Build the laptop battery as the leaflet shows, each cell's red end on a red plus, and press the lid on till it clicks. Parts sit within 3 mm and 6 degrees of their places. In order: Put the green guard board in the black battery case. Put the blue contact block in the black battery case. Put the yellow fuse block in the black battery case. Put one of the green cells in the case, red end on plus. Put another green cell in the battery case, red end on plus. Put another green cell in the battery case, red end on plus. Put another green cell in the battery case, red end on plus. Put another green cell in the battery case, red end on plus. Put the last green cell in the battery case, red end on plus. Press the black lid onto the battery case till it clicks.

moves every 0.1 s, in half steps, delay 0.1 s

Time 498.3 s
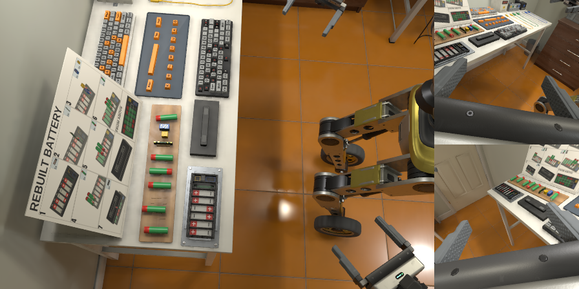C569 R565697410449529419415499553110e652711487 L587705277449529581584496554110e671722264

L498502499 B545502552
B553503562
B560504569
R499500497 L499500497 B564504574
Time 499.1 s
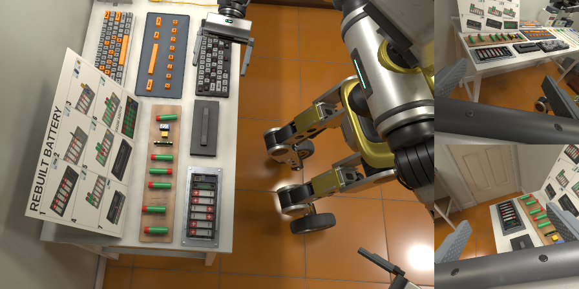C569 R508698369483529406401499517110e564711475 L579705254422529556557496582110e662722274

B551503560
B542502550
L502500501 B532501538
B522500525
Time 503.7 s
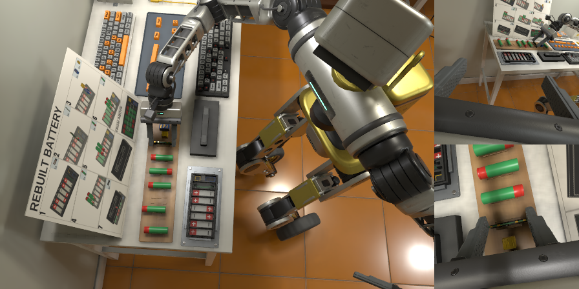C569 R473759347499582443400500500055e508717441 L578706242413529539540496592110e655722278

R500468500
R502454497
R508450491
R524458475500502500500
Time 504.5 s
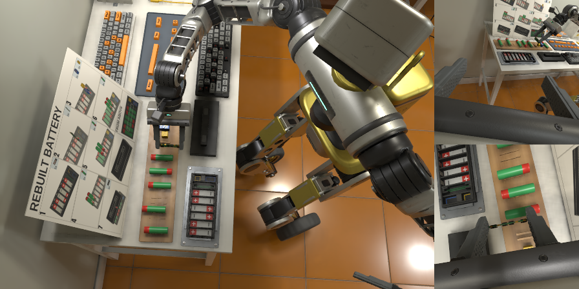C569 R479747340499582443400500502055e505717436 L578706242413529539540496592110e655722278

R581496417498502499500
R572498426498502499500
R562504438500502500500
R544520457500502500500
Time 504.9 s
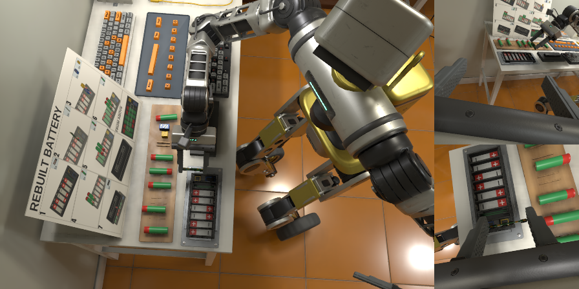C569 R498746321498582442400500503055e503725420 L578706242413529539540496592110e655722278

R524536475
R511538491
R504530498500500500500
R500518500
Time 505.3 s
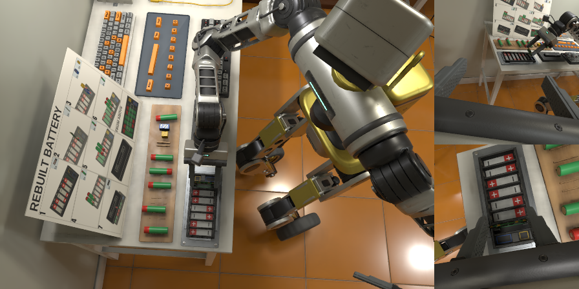C569 R504752314498582442400500504055e506729415 L578706242413529539540496592110e655722278

hold
hold
R500500500
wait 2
R500502500
R499506502
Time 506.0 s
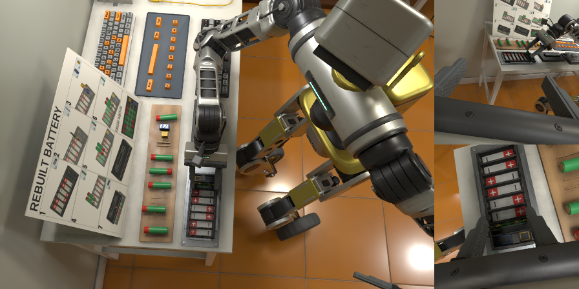C569 R504754314498582443400500504055e507730415 L578706242413529539540496592110e655722278

R499510502
R499512502
R500512500
R500512500
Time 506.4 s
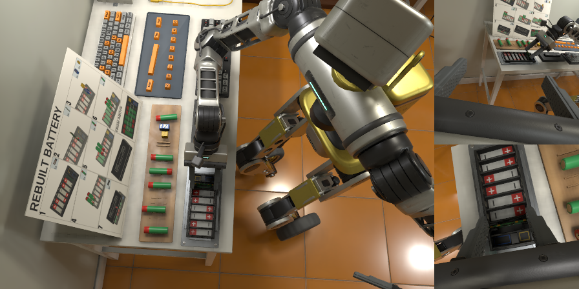C569 R504756315498582443400500504055e507730416 L578706242413529539540496592110e655722278

R500510500
R500510500
R500508500
hold
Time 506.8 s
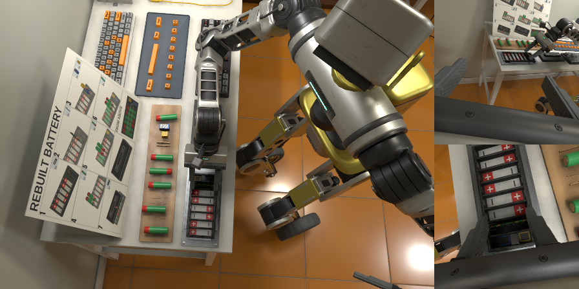C569 R504758315498582443400500504055e508730416 L578706242413529539540496592110e655722278

R499502502
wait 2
R500502500500500500510
R500502500500500500507
hold
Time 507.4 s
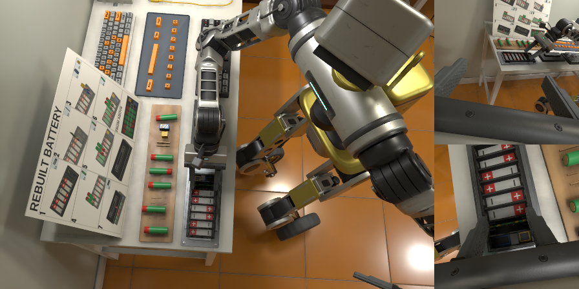C569 R504759315498582442400500504063e508731416 L578706242413529539540496592110e655722278

hold
R500492500
R500476500
R494460505
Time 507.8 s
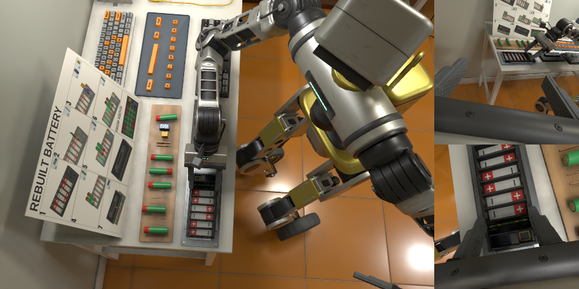C569 R504757315498582442400500504062e508731416 L578706242413529539540496592110e655722278

R487452515
R474458538502500501484e488480528
R456476565500498500500e496474560
R442492586501496498500
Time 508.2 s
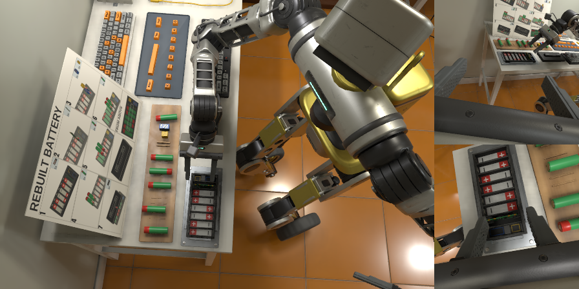C569 R500749320497582443400500504046e505727419 L578706241413529539540496592110e655722278

R433498599
R429498604500498500500
R427500608500496500500
R430500600
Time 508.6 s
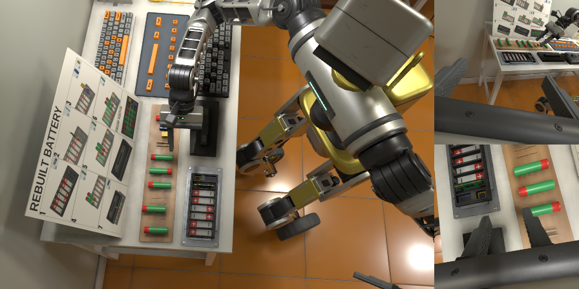C569 R486748342499582443400500502046e507718438 L578706242413529539540496592110e655722278

R439502587500498500500
R455508566
R471514543
R485514522
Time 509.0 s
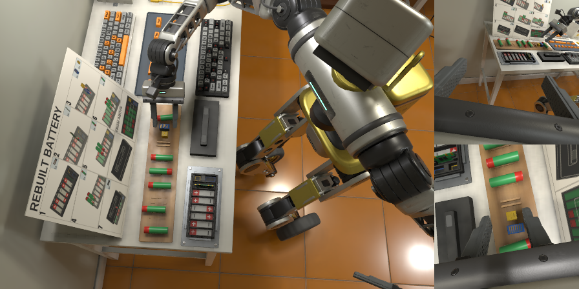C569 R474749358500582443400500500046e511708452 L578706242413529539540496592110e655722278

R494508508
hold
hold
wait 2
R503500499
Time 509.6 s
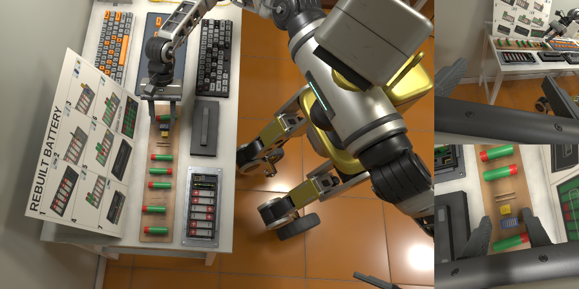C569 R473750360500582443400500501046e511707453 L578706242413529539540496592110e655722278

hold
hold
hold
R500514500500500500494
R500526500
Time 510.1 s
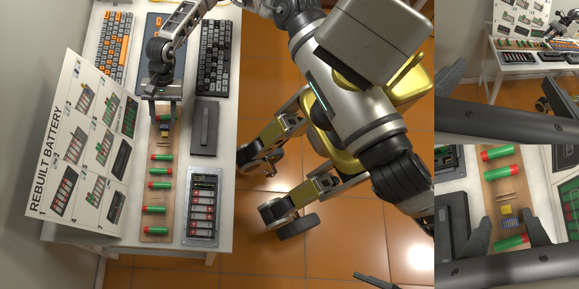C569 R474750360500582443400500500046e511707453 L578706242413529539540496592110e655722278

R500530500
R500528500
R500524500
R500520500
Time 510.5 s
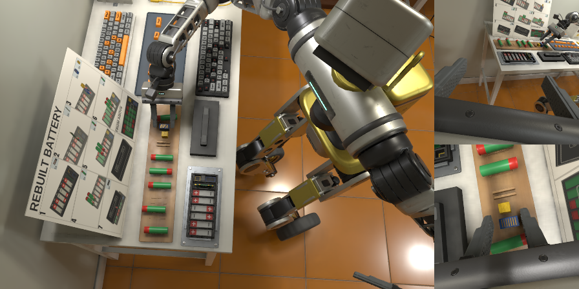C569 R474756360500582443400500500040e512709452 L578706242413529539540496592110e655722278

R500512500
hold
hold
R500500500502502501481
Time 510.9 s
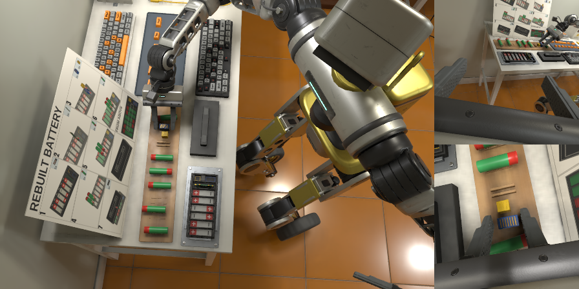C569 R474759360500582443400500500040e513710452 L578706242413529539540496592110e655722278

hold
R500498500500500500500
hold
hold
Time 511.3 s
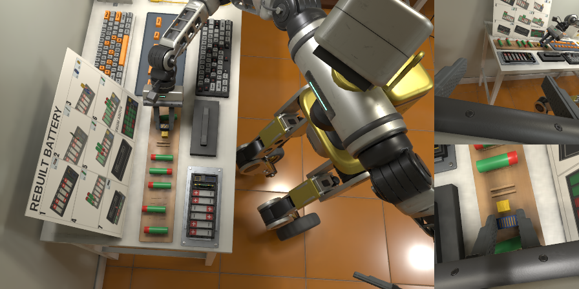C569 R474759360500582443400500501029e513710452 L578706242413529539540496592110e655722278

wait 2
R500484500
R501466498
R504452493
R512448486
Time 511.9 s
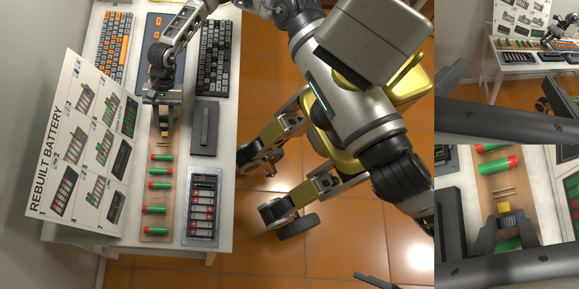C569 R474755360500582443400500501029e512708452 L578706242413529539540496592110e655722278

R530456467
R549474446500502500500
R569488423
R581494410
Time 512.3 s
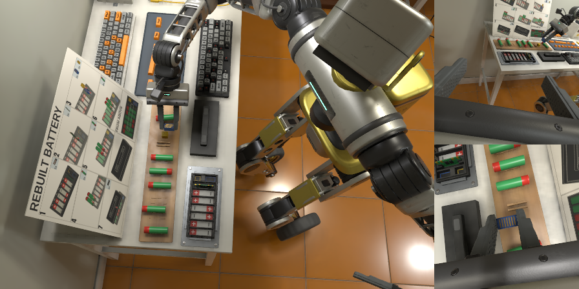C569 R480747353499582443400500502029e510709450 L578706242413529539540496592110e655722278

R588496403500502500500
R587496404
R581500412498502499500
R569506423498502499500
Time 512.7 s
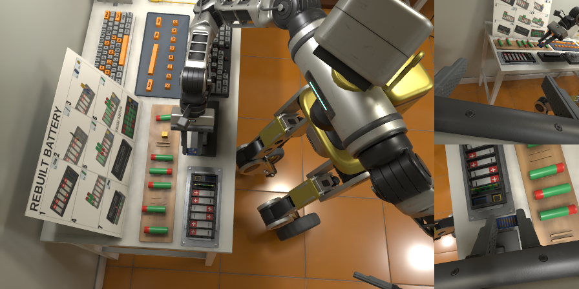C569 R497746333498582443400500503029e506720434 L578706242413529539540496592110e655722278

R551522446
R530536467
R512540486
R504534498
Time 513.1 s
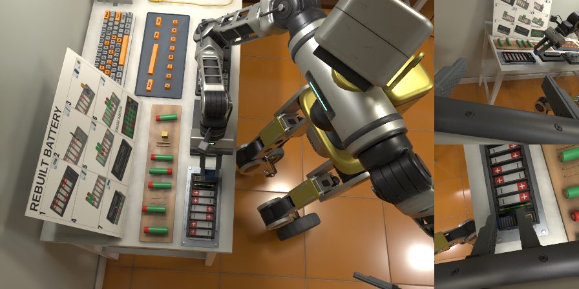C569 R508749322498582443400500504029e507728421 L578706241413529539540496592110e655722278

R500520500
R500508500
R500502500
hold
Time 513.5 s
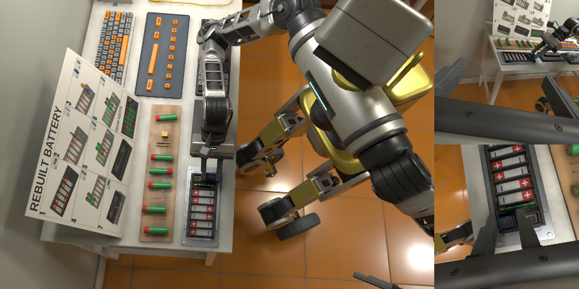C569 R509754321498582443400500504029e509730421 L578706242413529539540496592110e655722278

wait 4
R497498501
hold
R499500502
hold
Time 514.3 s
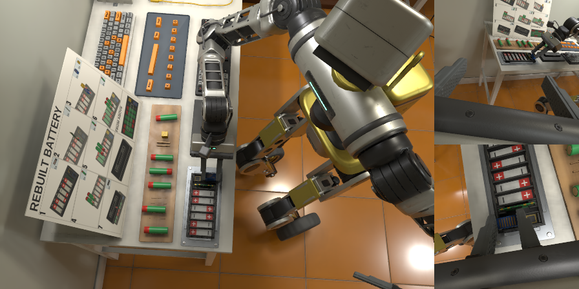C569 R509754321498582443400500504029e509730421 L578706242413529539540496592110e655722278

hold
hold
R500504500500502500500
R501508498
R501510498
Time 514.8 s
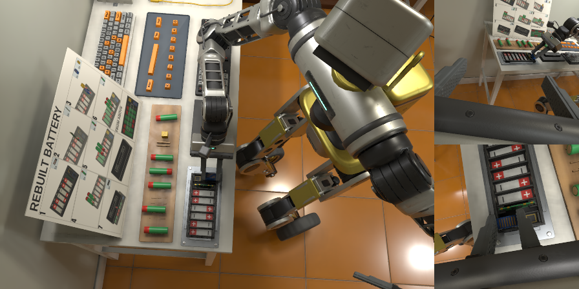C569 R509755321498582443400500504029e509730422 L578706242413529539540496592110e655722278

R500510500
R500510500
R500510500
R500508500
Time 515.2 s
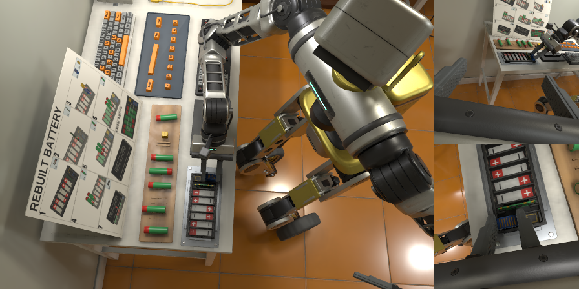C569 R509757321498582443400500505029e510730422 L578706242413529539540496592110e655722278

R502508501
hold
R500502500
hold
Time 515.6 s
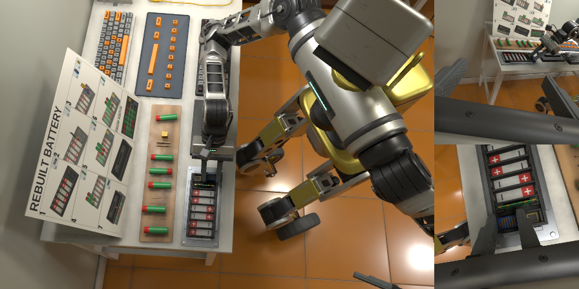C569 R509758321498582443400500505029e510731422 L578706242413529539540496592110e655722278

hold
R500500500500500500510
R500500500500500500507
hold
hold
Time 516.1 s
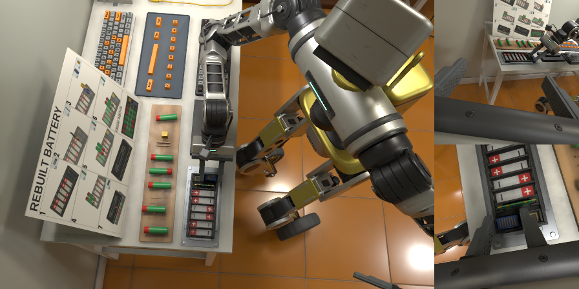C569 R509759321498582443400500505036e510731422 L578706242413529539540496592110e655722278

R500498500
R500486500
R499470502
R493458507
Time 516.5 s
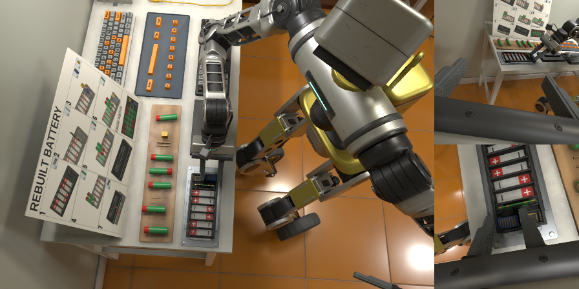C569 R509757321498582443400500505036e510730422 L578706242413529539540496592110e655722278

R482456516500500500496
R463468533
R445484552500498500500
R430492568
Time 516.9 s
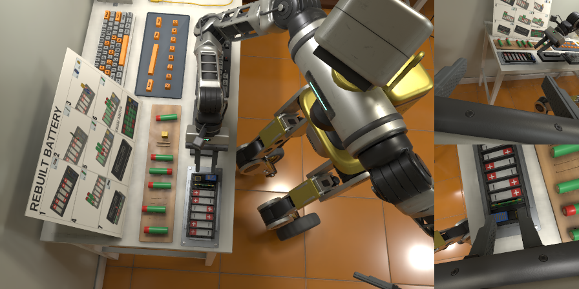C569 R503749326498582443400500504032e507726425 L578706241413529539540496592110e655722278

R418496578500498500500
R414498580500496500500
R417500579
R427500572
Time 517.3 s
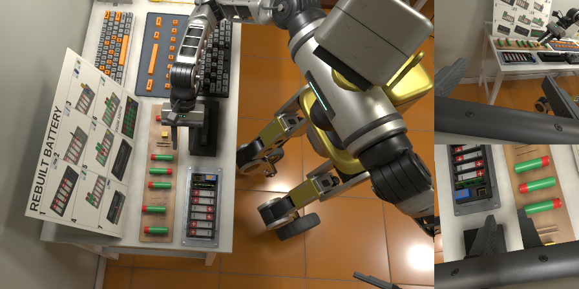C569 R486748342499582443400500502032e507716440 L578706242413529539540496592110e655722278

R439504558502498501500
R457510538
R474514524
R490510510
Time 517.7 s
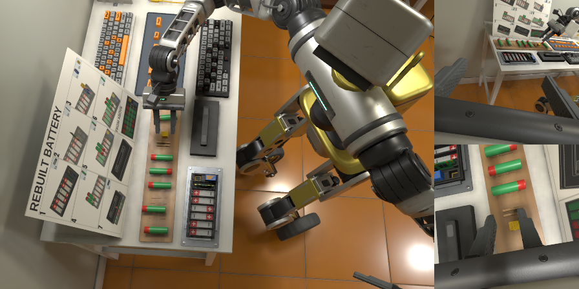C569 R475749353499582443400500501032e508709448 L578706242413529539540496592110e655722278

R498504503
hold
hold
R500512500500500500496
R498524499
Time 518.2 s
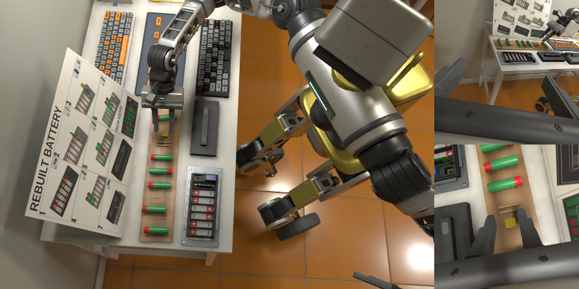C569 R474750354499582443400500501032e509709449 L578706242413529539540496592110e655722278

R501530498
R501530498
R500526500
R500520500
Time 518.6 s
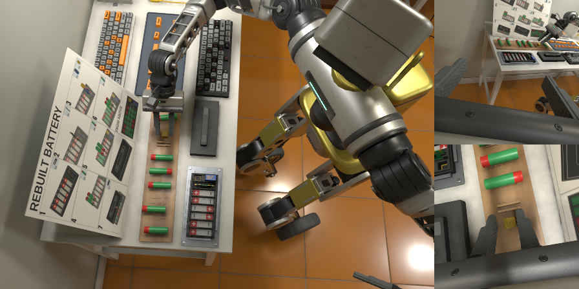C569 R474756354499582443400500501028e510711448 L578706242413529539540496592110e655722278

R500512500
R500504500
hold
R500500500500500500482
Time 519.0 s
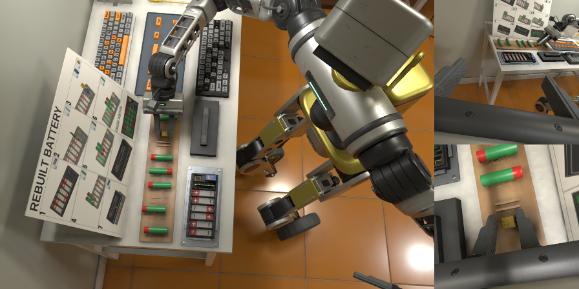C569 R474759354499582443400500501028e510712448 L578706242413529539540496592110e655722278

R500500500
hold
hold
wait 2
R500482500
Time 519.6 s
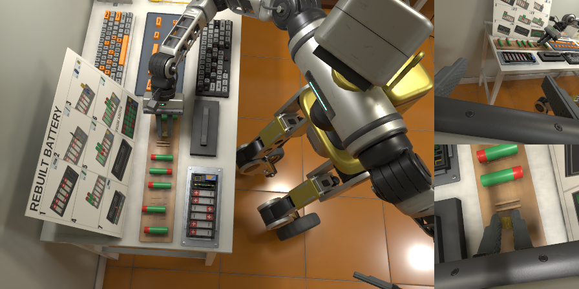C569 R474759354499582443400500501017e510712448 L578706242413529539540496592110e655722278

R501464498
R504450493
R513450485
R529462461500502500500
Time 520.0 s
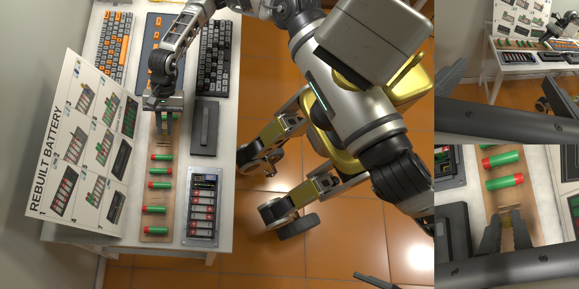C569 R475752353499582443400500501017e509710448 L578706242413529539540496592110e655722278

R548478436
R567490415498502499500
R575496404
R575498404500504500500
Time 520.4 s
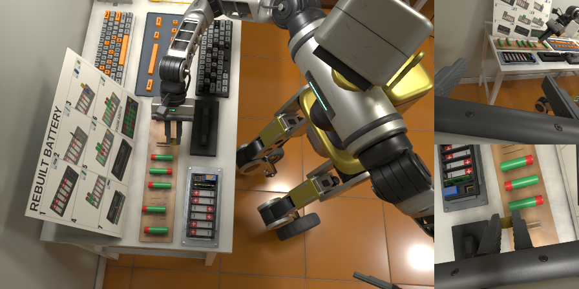C569 R484747341499582443400500502017e506714440 L578706242413529539540496592110e655722278

R567500412
R550514437
R530532463
R514538483
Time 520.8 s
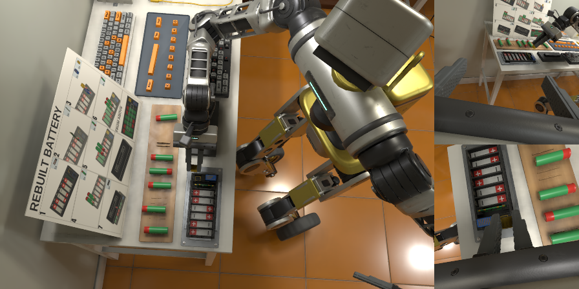C569 R497747324497582443400500504017e503724423 L578706241413529539540496592110e655722278

R504534493
R500522500500502500500
hold
R499500502
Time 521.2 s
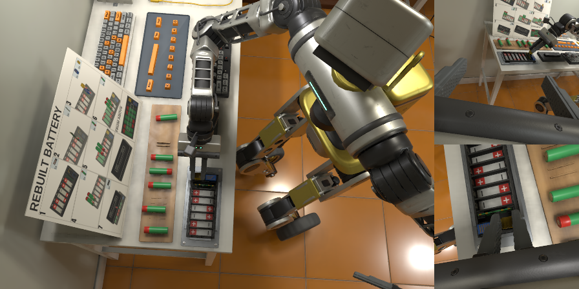C569 R500754321498582443400500504017e506727422 L578706242413529539540496592110e655722278

hold
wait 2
R500502500
R500506500
R500510500
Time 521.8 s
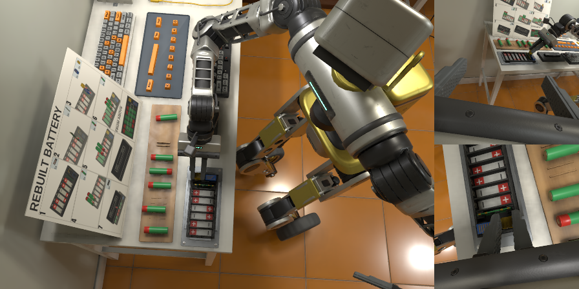C569 R500755321497582443400500505017e506727422 L578706242413529539540496592110e655722278

R500510500
R500510500
R500510500
R500510500
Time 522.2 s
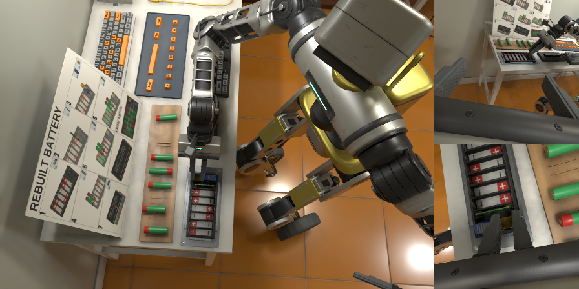C569 R500757321497582443400500505017e506727423 L578706242413529539540496592110e655722278

R502510501
R502508501
R500504500
hold
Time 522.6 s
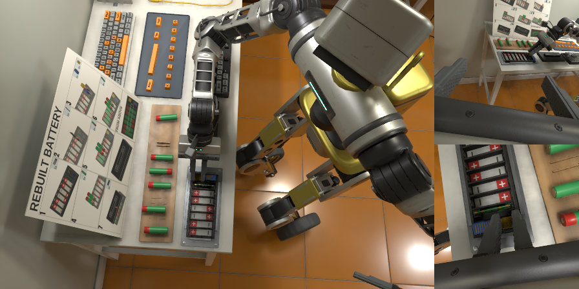C569 R500758321497582443400500505017e507728423 L578706242413529539540496592110e655722278

hold
R500502500500498500510
R500502500500498500505
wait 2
R501490498
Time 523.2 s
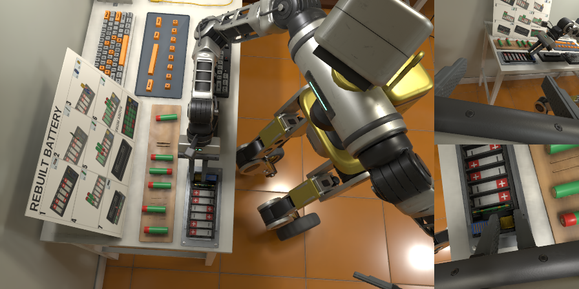C569 R500759321498582443400500504022e507727423 L578706242413529539540496592110e655722278

R501472498
R494458491
R484454477497500501500
R467464453496500499540
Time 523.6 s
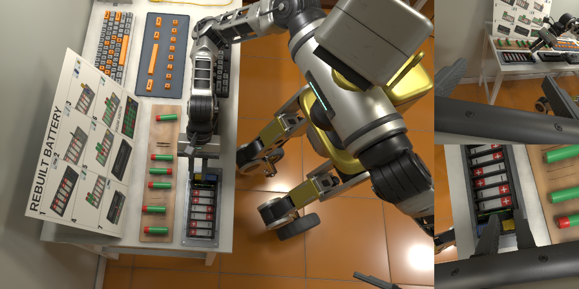C569 R499752320497582443400500504022e505726422 L578706242413529539540496592110e655722278

R448480426496498499540
R434492405494496501540
R426496392492496502515
R428496393493496500500
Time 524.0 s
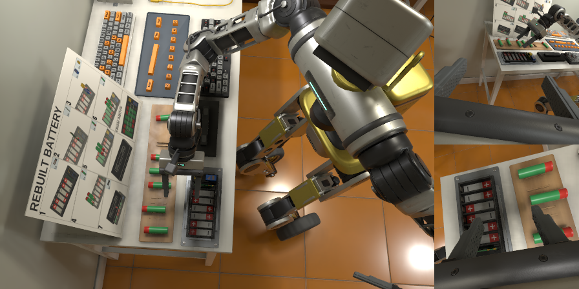C569 R487748303499580439400500502075e500724408 L578706242413529539540496592110e655722278

R434498402493498500500
R448504424494498501500
R466512450
R481512475497500501500
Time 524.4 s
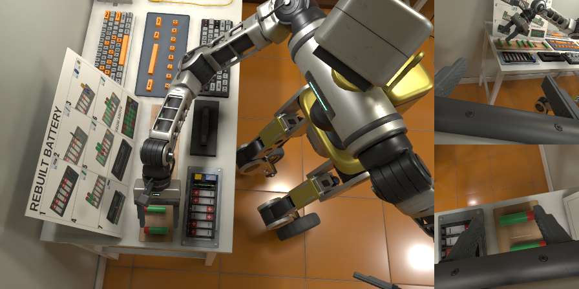C569 R476748286500577437400501500075e497719388 L578706241413529539540496592110e655722278

R492508490
R497502498
hold
hold
R498512503
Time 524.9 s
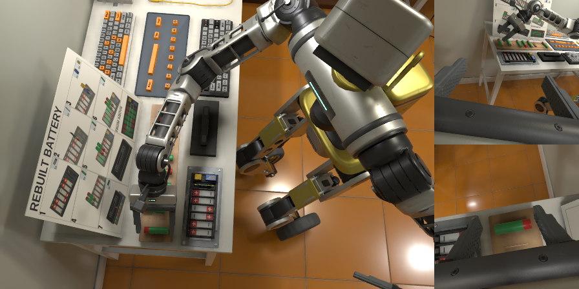C569 R473750282500576436400500500075e498719385 L578706242413529539540496592110e655722278

R495524504499502502500
R495532504
R497528501
R500526500
